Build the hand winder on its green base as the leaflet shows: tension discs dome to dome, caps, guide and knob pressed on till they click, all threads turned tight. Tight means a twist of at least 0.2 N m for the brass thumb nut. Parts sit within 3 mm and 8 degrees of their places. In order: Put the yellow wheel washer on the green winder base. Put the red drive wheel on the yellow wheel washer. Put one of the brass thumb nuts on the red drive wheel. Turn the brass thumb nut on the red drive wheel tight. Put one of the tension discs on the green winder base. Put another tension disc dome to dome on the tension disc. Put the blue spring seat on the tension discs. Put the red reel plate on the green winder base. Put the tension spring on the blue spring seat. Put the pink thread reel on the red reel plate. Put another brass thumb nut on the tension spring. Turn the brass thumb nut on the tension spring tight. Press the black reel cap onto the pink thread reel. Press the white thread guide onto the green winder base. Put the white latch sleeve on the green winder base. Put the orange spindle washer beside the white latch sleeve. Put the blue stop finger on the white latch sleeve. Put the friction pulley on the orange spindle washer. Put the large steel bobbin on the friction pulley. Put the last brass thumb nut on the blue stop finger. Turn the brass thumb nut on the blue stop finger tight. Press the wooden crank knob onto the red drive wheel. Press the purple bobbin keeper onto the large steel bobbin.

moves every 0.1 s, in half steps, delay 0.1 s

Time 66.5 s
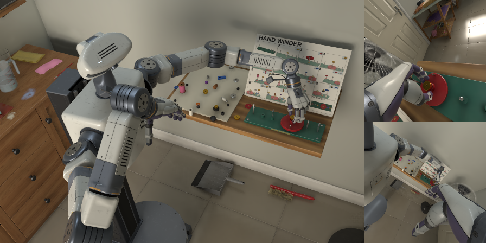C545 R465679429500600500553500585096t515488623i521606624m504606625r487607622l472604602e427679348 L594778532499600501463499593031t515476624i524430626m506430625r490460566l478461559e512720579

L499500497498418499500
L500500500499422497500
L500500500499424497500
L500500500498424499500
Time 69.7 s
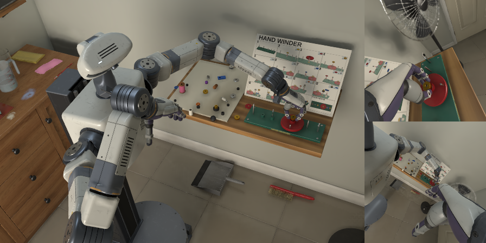C545 R465679429500600500553500585096t515488623i521606624m504606625r487607622l472604602e427679348 L594778531500600501405500532018t515470624i524438626m506437625r490459558l479460552e505715588

L500500500497576501500
L502500501498578499500r500499499l500499499
L502498501500582500500
L502498501500588500500e535536448
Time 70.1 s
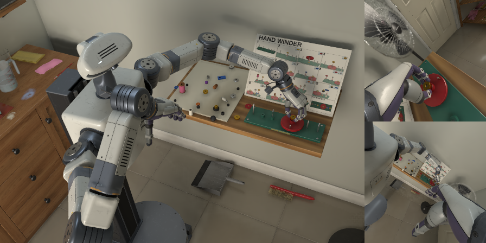C545 R465679429500600500553500585096t515488623i521606624m504606625r487607622l472604602e427679348 L594778531500600500429500571018t515470624i524438626m506437625r490459557l478459551e506716586

L500500500500592500500r499498499
L500500500499592502500
L500500500500586500500t500491497i499506498m500504498r500499500
L500500500500564500500t500497500i500502500m500501500r500501500
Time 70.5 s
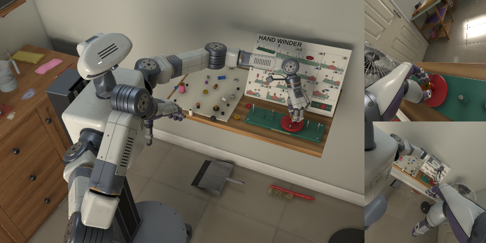C545 R465679429500600500553500585096t515488623i521606624m504606625r487607622l472604602e427679348 L594778531500600500482500598018t515471624i524438626m506437625r490457555l478458550e514722574

L500500500500538500500t500501500i500499500m500499500
Lt500503500i500496500m500496500r500501500
Lt500505500i500493500m500494500r500501501l500500501
Lt500505500i500493500m500494500r500500503l500501503
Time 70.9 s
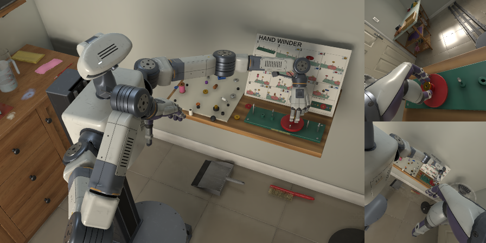C545 R465679429500600500553500585096t515488623i521606624m504606625r487607622l472604602e427679348 L594778531500600499513501599022t515473625i524436626m506436625r490458556l478458550e521721561

Lt500502500r500501503l501503504
Li499499500r500501507l500501504
L500500500502480501500r500500504l500501503
L500500500502450501500r500500503l500500502
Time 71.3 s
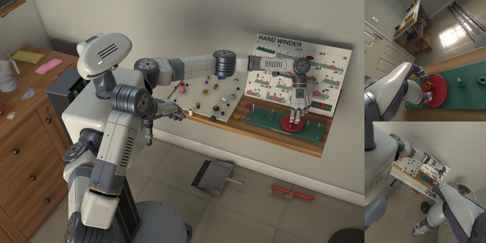C545 R465679429500600500553500585096t515488623i521606624m504606625r487607622l472604602e427679348 L594778531500600500513500599032t515477624i524430626m506430625r490459560l478461554e521721560

L498500504500422500500r500500502l501500502e441504607
L498498504498406499500
L497498501498402499500r500500502l501500502
L499500497498408499500r500500502l500500502
